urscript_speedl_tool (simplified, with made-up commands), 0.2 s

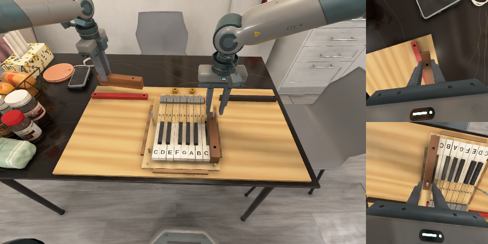R 110 448 411, 0 100 0, -100 0 2, 34. L -325 457 619, -1 100 1, 16 -1 99, 28. Base. Head 2 51. Camera 565, 0 78 62, 100 0 0

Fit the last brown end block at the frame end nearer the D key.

right: speedl(in_tool([-0.053, -0.061, -0.039, 0.00, -0.01, -0.55]), a=5)
right: rq_move(187)
left: speedl(in_tool([-0.126, -0.074, -0.087, -0.02, -0.03, 0.73]), a=5)
left: rq_move(255)
set_base([0.000, 0.000, 0.00])
set_head([0.00, 0.00])
